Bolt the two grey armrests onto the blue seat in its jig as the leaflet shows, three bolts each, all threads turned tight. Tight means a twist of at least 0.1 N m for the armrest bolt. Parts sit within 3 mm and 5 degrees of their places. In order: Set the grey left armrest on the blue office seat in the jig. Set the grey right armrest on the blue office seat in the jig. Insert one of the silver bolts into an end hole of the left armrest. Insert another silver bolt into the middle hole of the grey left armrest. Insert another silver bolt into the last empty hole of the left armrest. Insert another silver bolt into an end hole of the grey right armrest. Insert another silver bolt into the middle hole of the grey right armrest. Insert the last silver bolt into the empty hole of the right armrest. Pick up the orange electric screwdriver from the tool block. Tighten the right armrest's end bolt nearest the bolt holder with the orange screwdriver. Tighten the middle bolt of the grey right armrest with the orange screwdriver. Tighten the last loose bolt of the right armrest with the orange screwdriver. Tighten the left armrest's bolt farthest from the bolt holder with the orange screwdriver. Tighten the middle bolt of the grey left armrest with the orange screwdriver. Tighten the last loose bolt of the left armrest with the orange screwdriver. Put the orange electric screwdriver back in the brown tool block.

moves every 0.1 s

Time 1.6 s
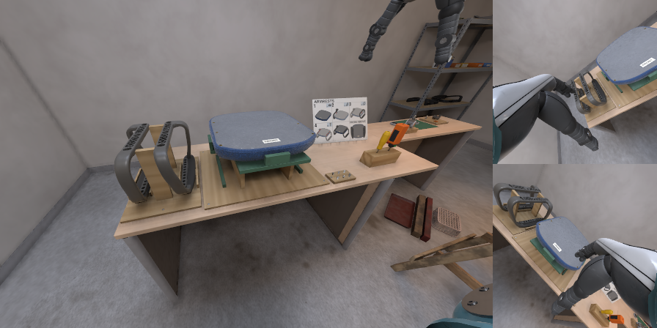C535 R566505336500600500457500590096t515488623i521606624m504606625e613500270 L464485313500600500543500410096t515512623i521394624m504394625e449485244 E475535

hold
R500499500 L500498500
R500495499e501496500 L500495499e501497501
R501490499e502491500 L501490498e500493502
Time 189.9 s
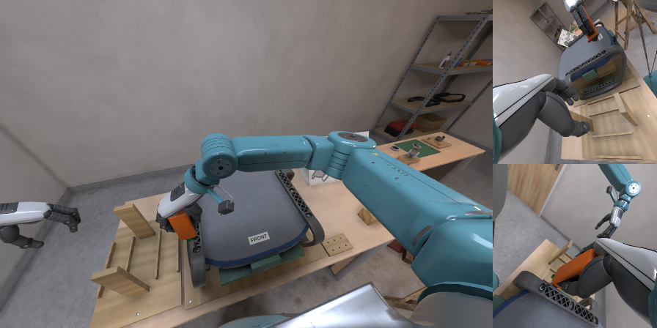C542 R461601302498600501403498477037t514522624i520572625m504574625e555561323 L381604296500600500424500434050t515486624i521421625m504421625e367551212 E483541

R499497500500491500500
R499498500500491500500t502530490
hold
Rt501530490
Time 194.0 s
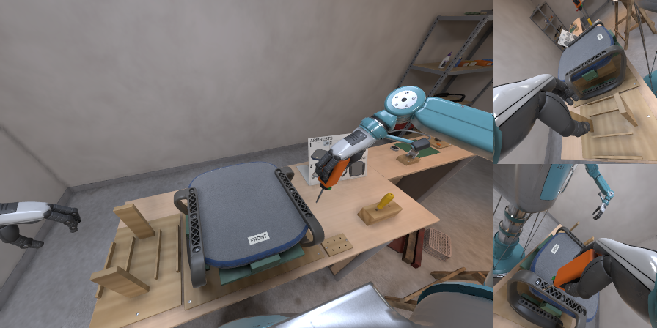C542 R563588336494600503403495476036t508523624i521572625m505575626e625546284 L382604296500600500424500434050t515486624i521421625m504421625e368551212 E483541

B500480500
Rt506529491 B500472500
B500465500
B500458500
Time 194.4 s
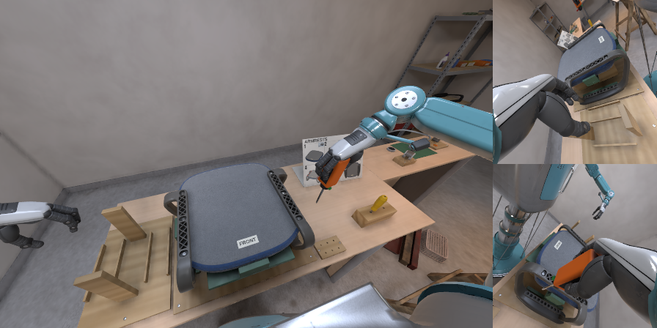C542 R563588336494600503403495476036t508523624i521572625m505575626e627546284 L381604296500600500424500434050t515486624i521421625m504421625e370551213 E483541

R501499500 B500451500
B500446500
B500441500
B500437500
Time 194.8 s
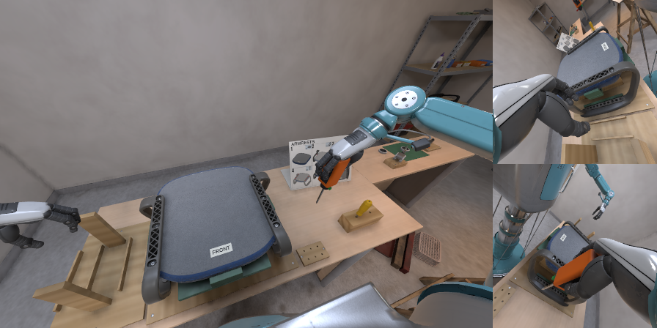C542 R563588336494600503403495476036t509523624i521572625m505575626e625546284 L381604296500600500424500434050t515486624i521421625m504421625e368551212 E483541

B500434500
Rt507529491m500489497 B500433500
B500431500
B500431500
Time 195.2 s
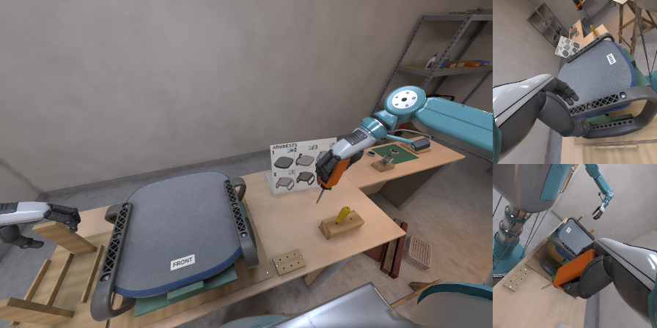C542 R563588336494600503403495476036t510522624i521572625m505575626e625546283 L381604296500600500424500434050t515486624i521421625m504421625e367551212 E483541

B500431500
B500433499
B500436499
B500439500
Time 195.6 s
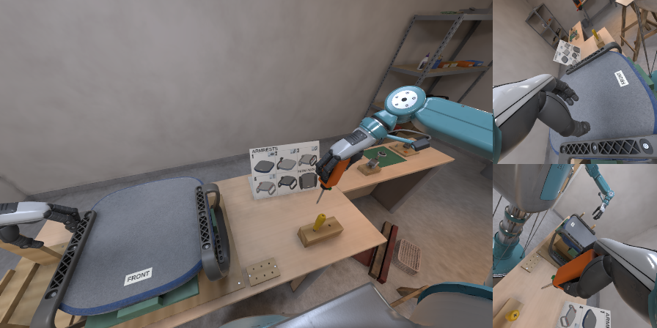C542 R563588336494600503403495476037t510522624i521572625m505575626e624546283 L381604296500600500424500434050t515486624i521421625m504421625e367551212 E483541

B500443500
B500449500
B500455500
B500462500
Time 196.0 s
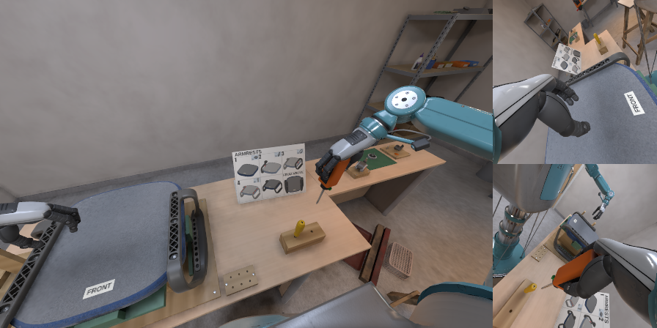C542 R563588336494600503403495476037t510522624i521572625m505575626e626546284 L381604296500600500425500434050t515486624i521421625m504421625e369551213 E483541

B500469500
B500476500
B500483500
B500492500
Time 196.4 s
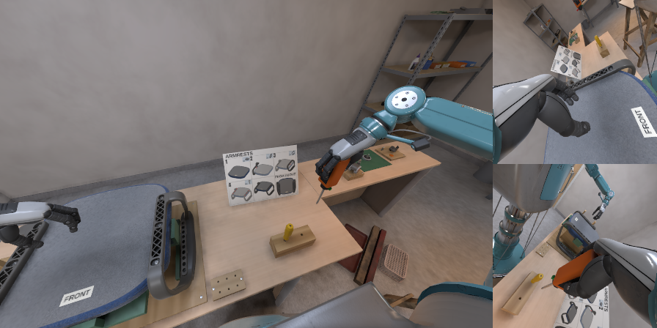C542 R563588336494600503403495476037t510522624i521572625m505575626e624546283 L381604296500600500425500434050t515486624i521421625m504421625e367551212 E483541

hold
hold
hold
hold
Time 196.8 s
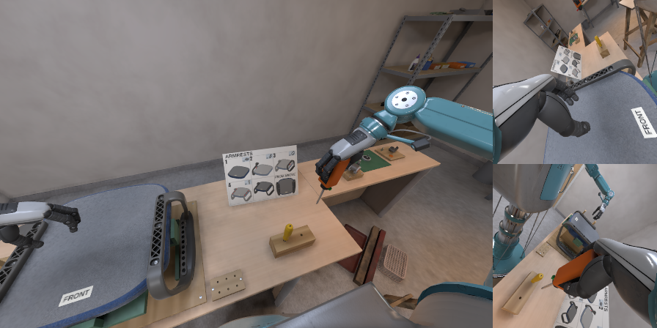C542 R563588336494600503403495476037t510522624i521572625m505575626e625546284 L382604296500600500424500434050t515486624i521421625m504421625e368551212 E483541

R501501500
R500511500500501500500t504530490
R499523499500502500500
R499536499500503500500
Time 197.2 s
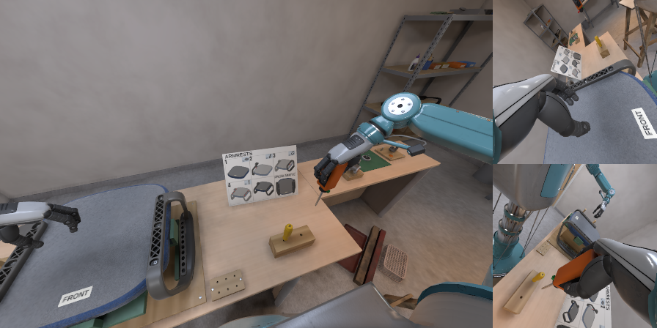C542 R563593336494600503403495477036t509522624i521572625m505575626e625547283 L381604296500600500424500434050t515486624i521421625m504421625e367551212 E483541

R499545500500503500500
R499550500500503499500
R499551500500503499500
R499551500500502500500
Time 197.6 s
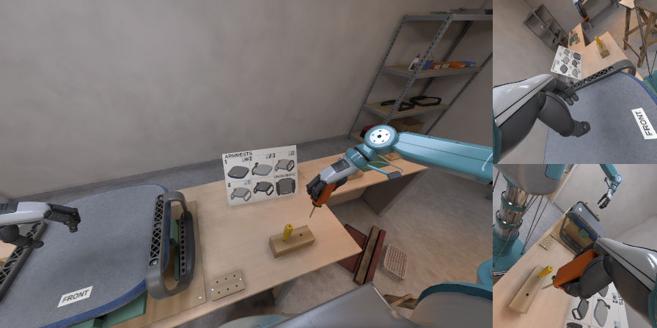C542 R562614336495600503402496482036t509523624i521572625m505575626e624551284 L381604296500600500424500434050t515486624i521421625m504421625e367551212 E483541

R499551499
R500550499
R500546500
R500537500
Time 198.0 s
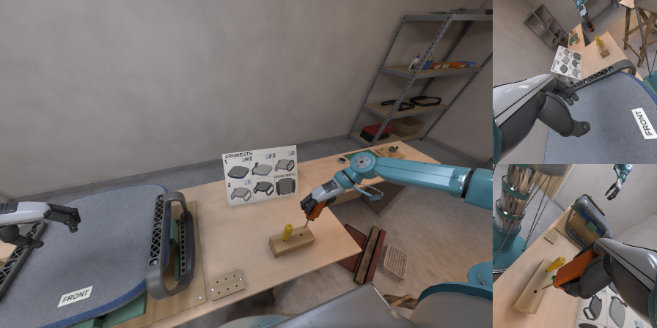C542 R562636336494600503402495483036t509523624i521572625m505575626e621558288 L381604296500600500424500434050t515486624i521421625m504421625e367551212 E483541

R500527500
R500519500
R500514499
R500511499e497503504
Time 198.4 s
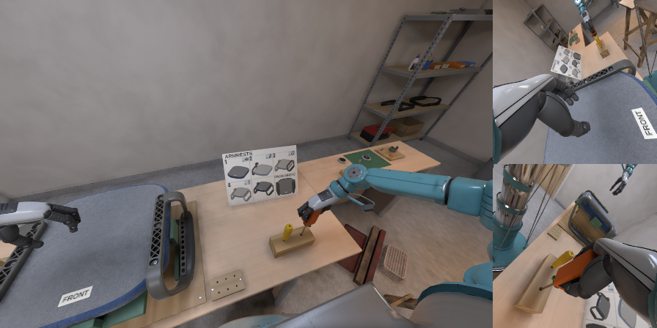C542 R562646336495600503402495483036t509523624i521572625m505575626e618563289 L381604296500600500424500434050t515486624i521421625m504421625e367551212 E483541

R500510500e497502504
hold
R500501500
hold
Rt506529491i500482495m499489497
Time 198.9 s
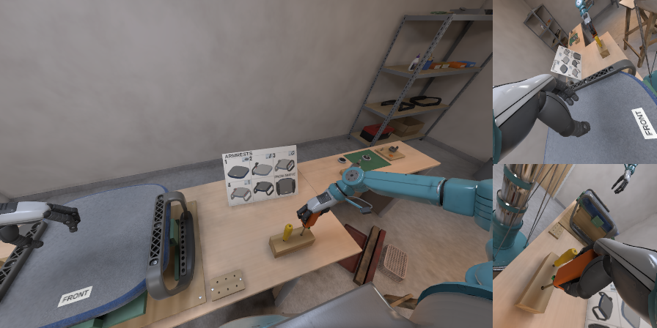C542 R562649336495600503402495483036t509523624i521572625m505575626e617564290 L381604296500600500424500434050t515486624i521421625m504421625e367551212 E483541

R500499500
hold
R499499500
hold
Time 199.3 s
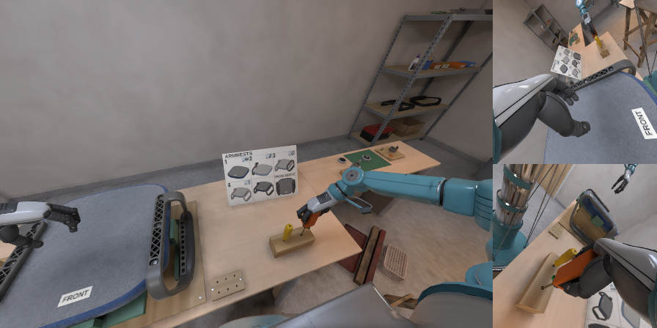C542 R562649336495600503402495483036t510522624i522572625m504575626e617564290 L381604296500600500424500434050t515486624i521421625m504421625e367551212 E483541

hold
hold
R499509500
R499519500
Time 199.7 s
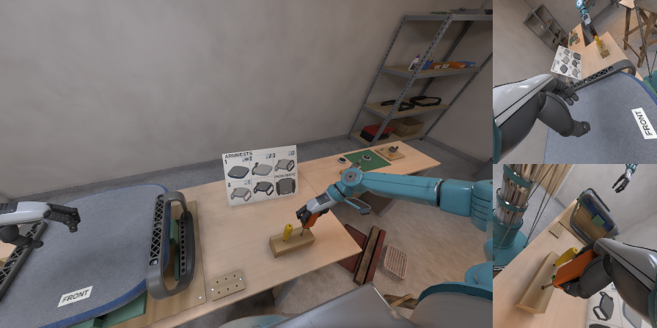C542 R562651336495600503402495483036t510522624i522572625m504575626e617565291 L381604296500600500424500434050t515486624i521421625m504421625e367551212 E483541

R500525500
R500524500
R500520499
R500514500
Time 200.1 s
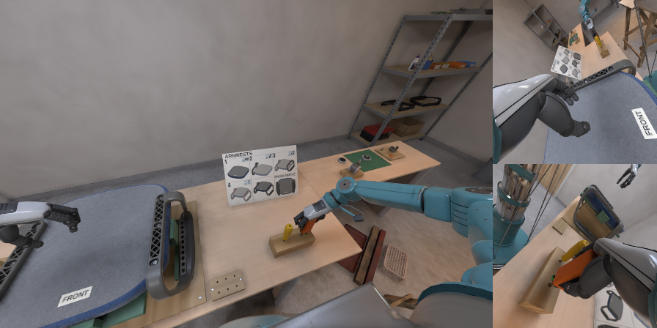C542 R562662336495600503402495483036t510522624i522572625m504575626e613571292 L381604296500600500424500434050t515486624i521421625m504421625e367551212 E483541

R500506500
hold
R500499500
hold
R500500500t504522494i499487497m500492498
Rt501508498i500495499m500497499
Rt500499500i500501500m500501500
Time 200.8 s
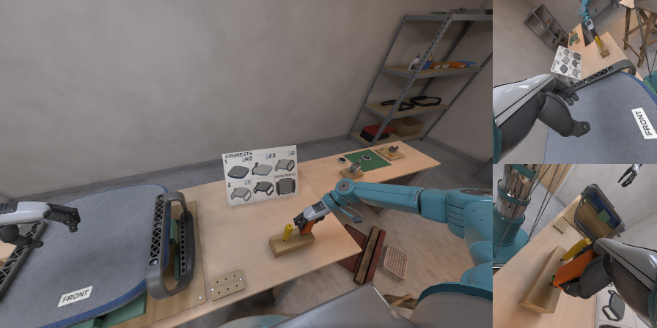C542 R562663336495600503402495483037t510522624i522572625m504575626e612572293 L381604296500600500424500434050t515486624i521421625m504421625e367551212 E483541

Rt500499500i500501500m500501500
Rt500499500i500502500m500502500
Rt500499500i500502500m500502500
Rt501494500i500505500m500505500
Rt503490500i500508500m500508500
